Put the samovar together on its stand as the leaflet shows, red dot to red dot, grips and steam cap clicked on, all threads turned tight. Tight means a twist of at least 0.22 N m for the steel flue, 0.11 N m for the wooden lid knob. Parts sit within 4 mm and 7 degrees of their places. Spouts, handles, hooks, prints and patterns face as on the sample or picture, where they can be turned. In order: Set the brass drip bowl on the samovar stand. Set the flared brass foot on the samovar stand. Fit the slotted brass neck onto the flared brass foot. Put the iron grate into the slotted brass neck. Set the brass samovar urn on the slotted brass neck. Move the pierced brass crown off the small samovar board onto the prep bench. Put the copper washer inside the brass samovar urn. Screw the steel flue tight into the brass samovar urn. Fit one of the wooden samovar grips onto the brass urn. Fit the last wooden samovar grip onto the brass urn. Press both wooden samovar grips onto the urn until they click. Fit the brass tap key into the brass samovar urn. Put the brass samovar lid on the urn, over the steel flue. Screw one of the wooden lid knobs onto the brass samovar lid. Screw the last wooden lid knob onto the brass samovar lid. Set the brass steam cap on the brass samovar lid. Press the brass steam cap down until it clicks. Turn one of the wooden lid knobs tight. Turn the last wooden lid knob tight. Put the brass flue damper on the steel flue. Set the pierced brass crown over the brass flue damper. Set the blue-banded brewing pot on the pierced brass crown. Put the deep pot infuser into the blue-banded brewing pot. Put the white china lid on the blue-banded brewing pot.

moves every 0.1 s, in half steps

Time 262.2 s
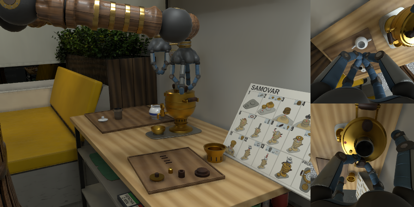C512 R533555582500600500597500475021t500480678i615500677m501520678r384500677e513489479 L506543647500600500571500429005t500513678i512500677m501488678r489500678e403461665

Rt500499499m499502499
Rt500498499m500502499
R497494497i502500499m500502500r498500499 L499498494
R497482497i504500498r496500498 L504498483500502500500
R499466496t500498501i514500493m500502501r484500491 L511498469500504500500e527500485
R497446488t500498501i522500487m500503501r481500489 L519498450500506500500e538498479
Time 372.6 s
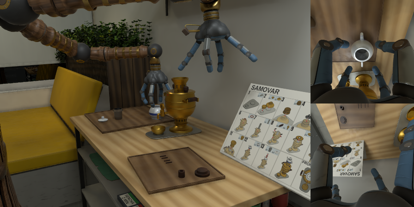C512 R558528525506599485550510586095t500443679i644500659m501557678r354500658e515464439 L500586649500600500535500594110t500565679i565500679m500435679r435500679e395514659

R537484411494494499500
R533488420493496497500e492486465
R529490431e490484467
R522490444496498499500
R517490457
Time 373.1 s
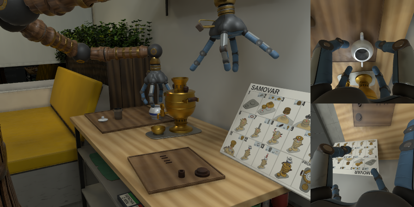C512 R567525504507598481547514587095t500443679i644500659m501557678r354500658e511461426 L500586649500600500535500594110t500565679i565500679m500435679r435500679e395514659

R509494477
R500498492
hold
hold
hold
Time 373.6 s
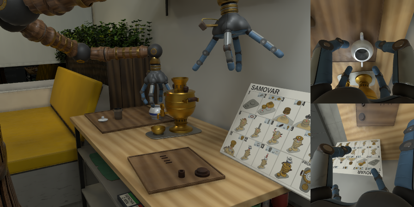C512 R568525501507598480547514587095t500443679i644500659m501557678r354500658e511461424 L500586649500600500535500594110t500565679i565500679m500435679r435500679e396514659

hold
R496498501
R497498503
R497498503
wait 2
Rt500499500m499501500
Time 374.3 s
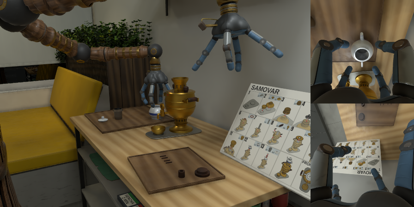C512 R568525502507598480547515587095t500443679i644500659m501557678r354500658e511461425 L500586649500600500535500594110t500565679i565500679m500435679r435500679e396514659

Rt500492503i498500502m499508503r505500504
Rt500479504i486500510m500525504r516500512
Rt500464502i474500516m500540502r528500517
Rt500462498i471500515m500542497r530500516
Rt500471496i480500508m500529496r521500510
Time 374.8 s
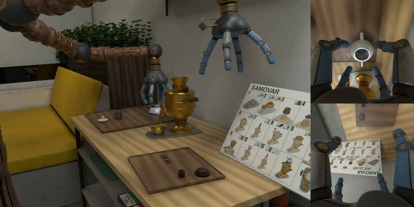C512 R568525502507598480547514587170t500406682i619500676m500596682r380500674e511461425 L500586649500600500535500594110t500565679i565500679m500435679r435500679e396514659

Rt500484497i491500503
Rt500493499
hold
hold
R506500499t500507500i496500500m500497500r504500500 L498514499
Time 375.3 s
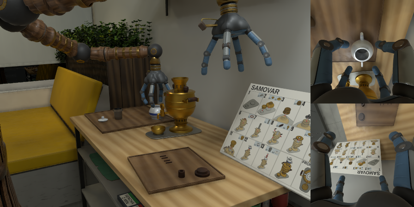C512 R568525502507598480547514587195t500390679i610500679m500610679r390500679e511461425 L500586649500600500535500594110t500565679i565500679m500435679r435500679e396514659

R516502496500498500500t500512500i491500500m500491500r510500500 L496530499
R526504496498498500500t500511500i489500500m500488500r512500500 L496540499
R534504496498498499500t500508500i489500500m500489500r512500500 L498542500
R542506496498496499500t500505500i489500500m500489500r512500500 L500540500500500500500
R550508494496494499500t500505500i489500500m500489500r512500500 L498532499t500497500i497500500m500503500r503500500
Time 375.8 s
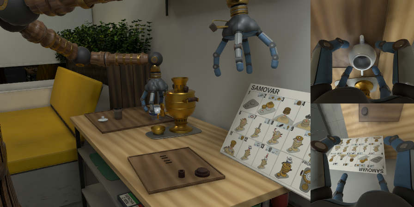C512 R578527500507597478544516588167t500406679i592500679m500592679r409500679e512462429 L500598649500600500535500594110t500565679i565500679m500435679r435500679e396519657

R558510492493494497500t500505500i489500500m500489500r512500500e512498549 L498518499t500491500i491500500m500508500r508500500
R562512494493494497500t500506500i489500500m500489500r512500500 L498506500t500488500i488500500m500512500r512500500
R564510493493494497500t500507500i489500500m500489500r512500500 Lt500499500i498500500m500502500r502500500
R566512491493494496500t500508500i489500500m500489500r512500500 L498500499t500491498i487500497m500513497r513500497
R564510491493492496500t500509500i489500500m500489500r512500500 Lt500480494i472500491m500528491r528500491
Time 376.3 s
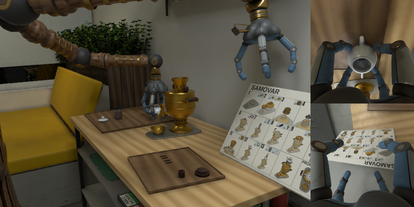C512 R595530498509596473540521589142t500415679i577500679m500577679r426500679e515463442 L500599649500600500535500594092t500556679i555500679m500444678r445500678e396520656

R560510494493492497500t500509500i488500500m500489500r512500500 Lt500469489i458500483m500542483r541500483
R554508493493494497500t500509500i488500500m500488500r512500500 Lt500470488i457500481m500543482r542500482
R548508493495496497500t500509500i488500500m500488500r512500500 Lt500471489i458500482m500541483
R542510494495496497500t500509500i488500500m500488500r512500500 Lt500473489i460500483m501540483r540500483
R534512494t500511500i488500500m500488500r512500500 Lt500474490i461499484m501539484r538500484
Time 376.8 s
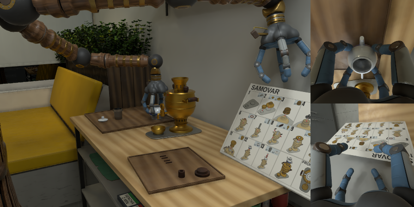C512 R611534496510594469535526590107t500431679i558500679m500558679r445500679e516466458 L500600649500600500535500594084t500552678i552500678m500448678r448500678e396520656

R525512494497498497500t500512500i487500500m500487500r512500500 Li462499485m501538485r538500485
R517514494t500512500i487500500m500487500r510500500
R507514496t500513500i494500500m500494500r505500500
R499512496t500514500i494500500m500494500r504500500 Lt500475491i463499485r537501485
Rt500506499i498500499m500497499 Lm500537485
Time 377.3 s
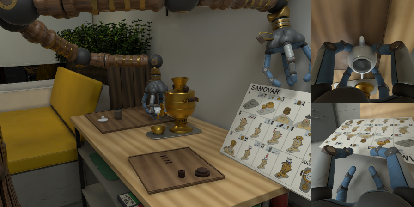C512 R615538495511594468535527590072t500452680i544500679m500544679r457500679e516468464 L500600649500600500535500594085t500552678i552500678m500447678r448500678e396520656

R496500499t500504498i491500497m500490497r508500498
Rt500504500i499500500m500499500r501500500 Lr537500486
Rt500505499i496500499m500496499r505500498
Rt500509497i489500496m500489496r511500495
Rt500502501i502500501m500503501r497500501
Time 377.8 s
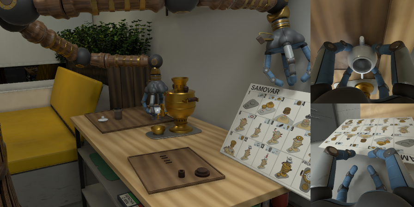C512 R615538495511594468535527590054t500460677i534500676m500534676r467500676e516469464 L500600649500600500535500594085t500552678i552500678m500447678r448500678e396520656

Rt500499501m500506502
Rt500497502
hold
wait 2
R493498497 L498496499
hold
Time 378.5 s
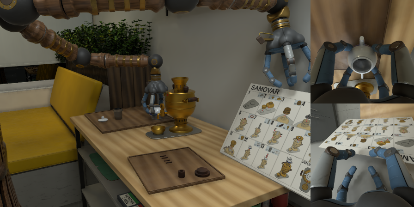C512 R615538495511594468535527590065t500458679i542500679m500542679r458500679e516469464 L500600649500600500535500594085t500552678i552500678m500447678r448500678e396520656

hold
hold
R488506495e499500504 Li463498485m501537485e509498496
R480514492
R479520491
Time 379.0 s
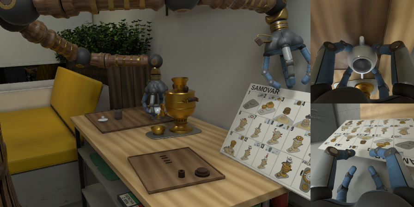C512 R614540494512594467535527590065t500458679i542500679m500542679r458500679e517468460 L500600649500600500535500594085t500552678i552500678m500447678r448500678e396520656

R480526492 L498496499
R484532492
R486532495
R489524496
R491518496
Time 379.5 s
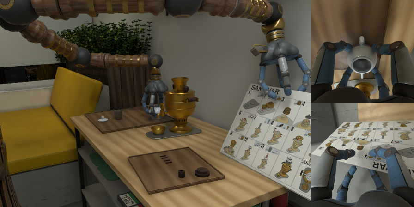C512 R610548493511594468535527590065t500458679i542500679m500542679r458500679e516472455 L500600649500600500535500594085t500552678i552500678m500447678r448500678e396520656

R493510497
hold
hold
Rt500506500i494500500m500494500r506500500
Rt500512500i488500500m500489500r512500500
Rt500512500i487500500m500488500r513500500
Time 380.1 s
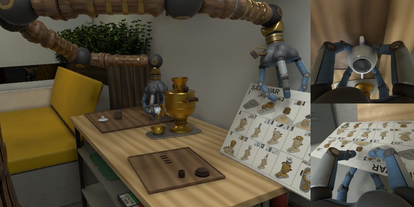C512 R610550493511594468535527590054t500463679i537500679m500537679r463500679e516473454 L500600649500600500535500594085t500552678i552500678m500447678r448500678e396520656

Rt500513500i487500500m500487500r513500500
Rt500513500i487500500m500487500r513500500
Rt500513499i486500499m500487499r514500499
Rt500506499i493500499m500492499r507500499
Rt500504498i493500496m500494497r507500496 Lm502537486r536500486
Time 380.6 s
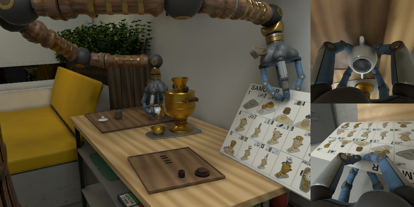C512 R610550493511594468535527590019t500482679i520500680m500520679r480500680e516473454 L500599649500600500535500594085t500552678i552500678m500447678r448500678e396520656

Rt500505497i490501494m500492495r510500494
Rt500508496i486501492m500488493r515499492
Rt500506496
Rt500503498 Lt500476492i464497486
Rm501493496r510498494
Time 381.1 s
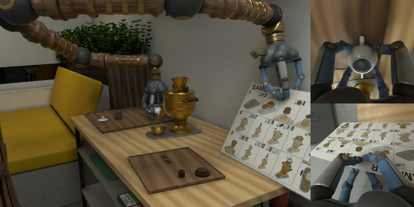C512 R610550493511594468535527590006t500488675i515496677m499513675r485502677e516473454 L500600649500600500535500594085t500552678i552500678m500447678r448500678e396520656

hold
Ri490504494m502493496
hold
hold
Ri490505495
hold
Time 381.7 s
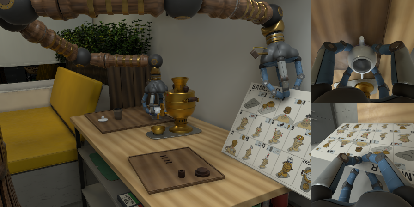C512 R610549493511594468535527590005t500488675i515496676m499513675r485502677e516473455 L500600649500600500535500594085t500552678i552500678m500447678r448500678e396520656

hold
Rr509497495
hold
hold
Rm503493496
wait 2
R491500506 L498482499
R487500515r509496494 L498464499
R485498522i490506495 L498444500
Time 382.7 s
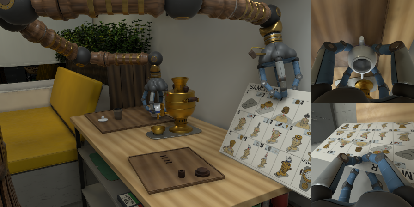C512 R609550495511594468534527590005t500488675i515496677m499513675r485502677e516473455 L500595649500600500535500594085t500552678i552500678m500447678r448500678e395519657

R485496522 L498428500e511464512
R483496525 L498412500e512456516
R482498527 L498402500e513456513
R482498527i490508494 L498398499e515452513
R484498526t500503499i489508494m502493496r511495495 L500398498
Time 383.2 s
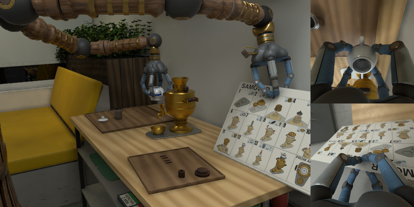C512 R605550502511594467535527590005t500488675i515495677m499513675r485503676e517473457 L500569649500600500535500594085t500552678i552500678m500447678r448500678e396508662

R484498526 L501398494
R482498527 L505400486
R482498527t500503498i488509494m502492496r511494494e500498525 L511404475500498500500e536448498
R484498526 L516408463e539420501
R484496526501500498500r511493494 L525420449e548424493
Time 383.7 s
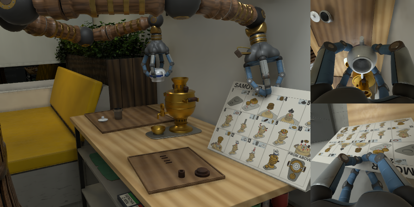C512 R601550510511594467534527590004t500489675i515495677m500513675r485503677e517473461 L503543642500600501534499594085t500552678i552500678m500447678r448500678e401492664

R482498527i488510493 L532432435t500477492i464496486m502536486r535501486e557450478
R484498526 L537448423e560444474
R484498526i488511493 L540462419500498500500e566448466
R483498525r511492493 L542474416e570472457
R483498525m501492495 L543482412498500500500e570488450
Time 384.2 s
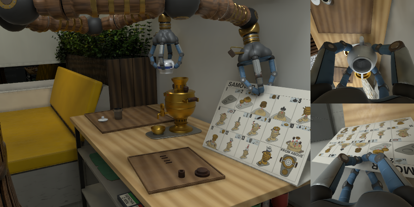C512 R597549518511594467534527590004t500489675i515495677m500513675r485503677e516472464 L515533620500600501533500594085t500552678i552499678m500447678r448500678e416478657

R483498525i488512493 L543486412e570494447
R485498522502498500500 L541486414e565494446
R486498520r511491494 L535488424e556492450
R487498515i488513493 L529492433e549494454
R489496515 L524498447500498498500
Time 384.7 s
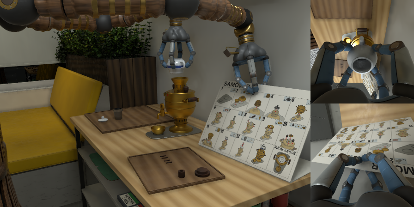C512 R594550523511594468533527591004t500489675i515495677m500512675r485503677e516473467 L526530599500600500533500594085t500552678i552499678m500447678r448500678e431476644

R489496515 L519504459
R489498515m501492496r511490494 L510510473
R490498511 L503512485
R493498506 L499506496
hold
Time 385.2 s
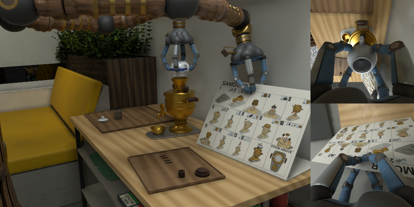C512 R593550526511594468533527591004t500489675i515495677m500512676r485502677e516473469 L528533593500600500532500595085t500552678i552499678m500447678r448500678e435477639

Rr512490493
Lm503537486r536500486
Rm501492495
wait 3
L496498501
hold
Rm500492495 L496498501
hold
hold
R498496499t500502499i494504497m500496498r506496497 L496502501500500502500
Rt500499500i500500501m501500500r501500500 L497508503
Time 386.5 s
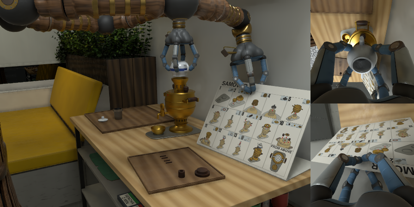C512 R593549526511594468533527591004t500489675i515495677m499512676r485502677e516473469 L528534594499600500532500595085t500552678i552499678m500447678r448500678e435478639

R498496500i501500500m500501500r499500500 L496510501
Rt500498500i502500500m500502500r498500500 L496508501
Rt500498500i502500500m500502500r497499500 L496508501
R496496499500500498500t500497500i503500500m500503500r497499500 L496506501
Rt500490501i509502500m500510501r489498500 L496502499
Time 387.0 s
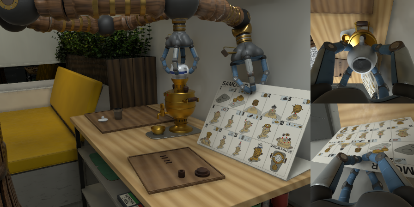C512 R593549526512594468533527590010t500485675i517495677m500515676r482503678e516473469 L528537594499600500532500595085t500552678i552499678m500447678r448500678e435480639

Rt500483502i515503501m500517502r481497500
Rt500479503i520504502m500521503r474496500
R496494501t500484503i516503502m500517502r476496500 L498498500
R499482502t500491501i510502501r486498500
R501466504t500496500r500500501
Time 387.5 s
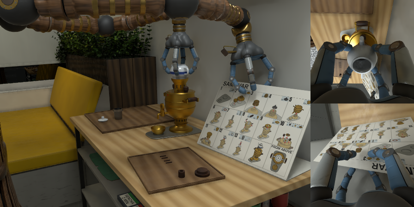C512 R594548526512594468533527591058t500461679i539499679m500538679r453499678e516472469 L528537594499600500532500595085t500552678i552499678m500447678r448500678e435480639

R499446502502500501500m500502500r506501501
R491436498507500503500t500496500i504500500m500505500r503501501
R467450481514500505500t500491500i509500500m500510500r495501500e502476448
R436474464518500508500t500486500i514500500m500514500r488500500
R421484451520502508500t500484500i516500500m500516500r485500500
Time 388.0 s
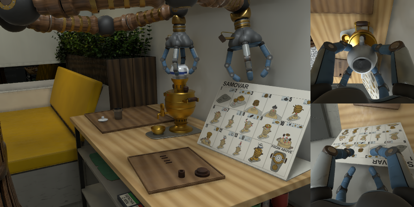C512 R587536523510597477532519593078t500451679i548500679m500548679r451500679e516466455 L528537594499600500532500595085t500552678i552499678m500447678r448500678e435480639

R411486447521502509500e491516383
R407488446519500510500t500495500e484518389
R404492449517500510500e478520396
R404492451514500509500e473522404
R406488450512500507500e471518410
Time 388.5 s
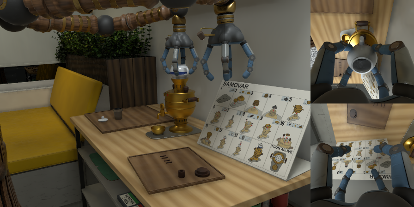C512 R562533509504600493532505595100t500440679i559500679m500560679r440500679e510470421 L528537594499600500532500595085t500552678i552499678m500447678r448500678e435480639

R408490452510500508500e469520423 L496496501
R411492453508500506500e469516431
R418492458505500505500 Le505494495
R430492463
R442492471 L497496503502500500500
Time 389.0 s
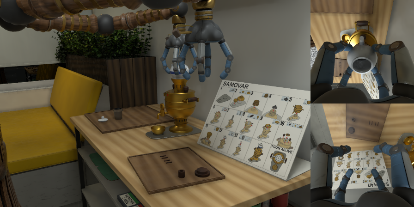C512 R540530497502600500532499595100t500440679i560500679m500560679r440500679e500472401 L528536594499600500532500595085t500552678i552499678m500447678r448500678e435479639

R454498478
R470498487
R485498495 L498496500
R494498501500500502500
hold
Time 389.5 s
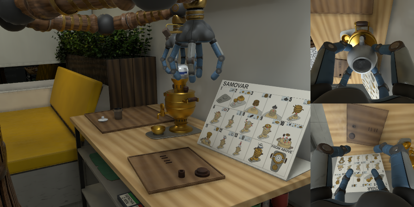C512 R533530494501600500532500595100t500440679i560500679m500560679r440500679e498473396 L528537594499600501532499595085t500552678i552499678m500447678r448500678e435479639

R498498500
hold
hold
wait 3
R499498502 Li464495485r535499486
hold
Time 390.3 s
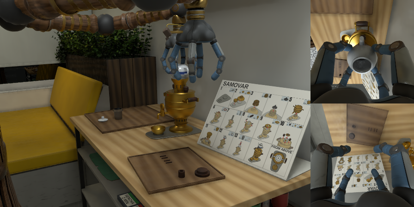C512 R533530494500600500532500595100t500440679i560500679m500560679r440500679e498473396 L528537594499600501532499595085t500551678i552499678m500447678r448499678e435479639

R497498503
hold
hold
L498502500498500500500t500479493i467495487m504534487r533499488
L499508502t500485495i476496492m503525492r524500492
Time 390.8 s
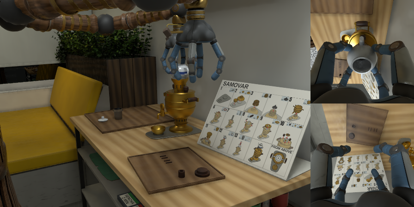C512 R533530494500600500532500595100t500440679i560500679m500560679r440500679e498473397 L528537594499600501532500595085t500551678i552499678m500447678r448499678e435479639

L499504502t500495499i491499498m501509498r508500498
L498496500t500501500i500500501m499500500r499500500
Lt500501500i501500500m500499500
Lt500501500i501500500m500499500r499500500
Lt500502500i501500499m500499500r499500500
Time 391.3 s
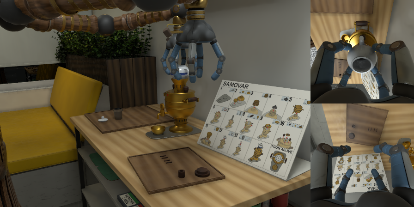C512 R533530494500600500532500595100t500440679i560500679m500560679r440500679e498473397 L529538594499600500532500595090t500554678i555499679m500444678r445499678e435479639

L496494501t500506500i505500499m500495500r495500500
L496480501t500509500i510500500m500491500r490501501
L496466501i508500500m500493500r492501500
L496446501r495501500
L491434504t500497500i497501500m500503500r503500500
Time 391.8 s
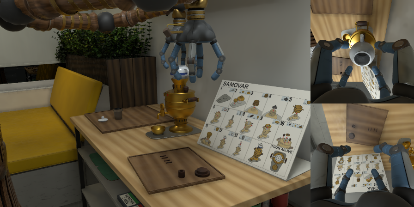C512 R533530494500600500532500595100t500440679i560500679m500560679r440500679e498473397 L529531594499600500532500595106t500563678i564499678m500437678r437500678e436476639

L464446523t500491501i490501501m500509501r510500501e481472523
L434468544t500489501i489500501m500512501r511500501e453472552
L417486559t500489500i488500500m500512500r512500500e433472565
L411498560t500498499i497500499m500503499r503500499e427488565
L409504560t500493498i490500497m500510497r510500497e428508560
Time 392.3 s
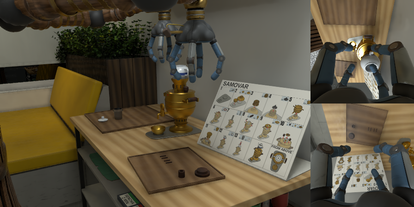C512 R533530494500600500532500595100t500440679i560500679m500560679r440500679e498473397 L510523607500600501532499595082t500551678i551500678m500449679r449500678e421469653

L411504558t500496500i496500500m500505500r504500500e425514555
L413504558t500497501m500503501e422506551
Re506502507 L413506558t500499500i499500500m500501500r501500500e415480549
L411504558t500492498i488500497m500512497r512500497e414472543
L409504559t500498500i498500500m500503500r502500500e411496540
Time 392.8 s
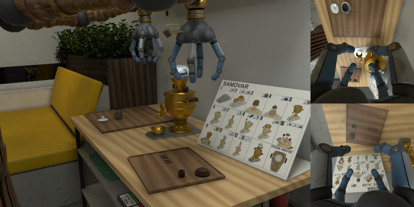C512 R533530494500600500532500595100t500440679i560500679m500560679r440500679e498473397 L486524623500600501532500595063t500542677i541500677m500459677r459500677e396467668

L411504560t500494499i492500498m500509498r508500498e410512536
Re504500509 L413506560t500504501i505500502m500494502r494500502e410512527
L415506557t500504501e411512525
L414508555i506500502r494500502e408512520
L416516555500500500500e409512515
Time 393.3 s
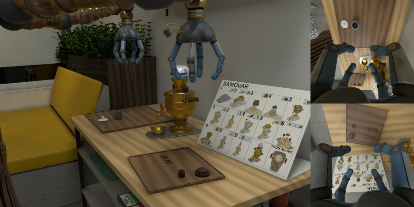C512 R533530494500600500532500595100t500440679i560500679m500560679r440500679e498472397 L465526638500600500532500595070t500545679i544500679m500456679r455500679e369469677

L418530552
L427544548
L436560542
L450578532e444546497
L464588521e460548495
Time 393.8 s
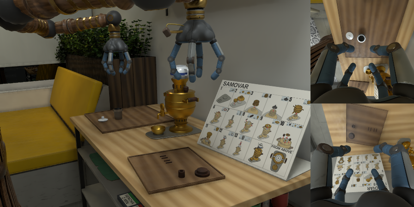C512 R533530495500600500532500595100t500440679i560500679m500560679r440500679e498473397 L446544651500600500532500595071t500546679i545500679m500455679r455500679e346480678

L478594511e482548494
L489598505e492552494
L496598501e498552492
L498596499
R498498499 L498588499e501564485
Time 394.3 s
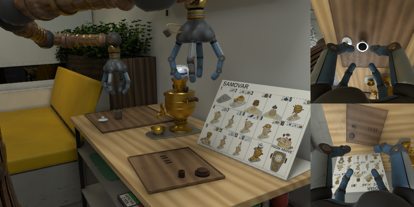C512 R533530495500600500532500595100t500440679i560500679m500560679r440500679e498473397 L444571653499600500532501595071t500546679i545500679m500455679r455500679e342494676

L497578497e500566484
L497566497
L498554499
L500538498
L498528499
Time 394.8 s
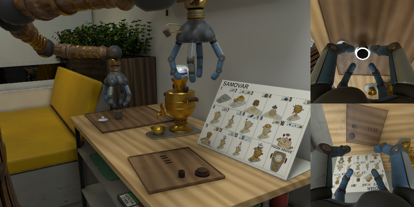C512 R533530494500600500532500595100t500440679i560500679m500560679r440500679e498473397 L444586652499600500532500595071t500546679i545500679m500455679r455500679e342506673

hold
L498502499
hold
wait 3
L500498500
L501498498
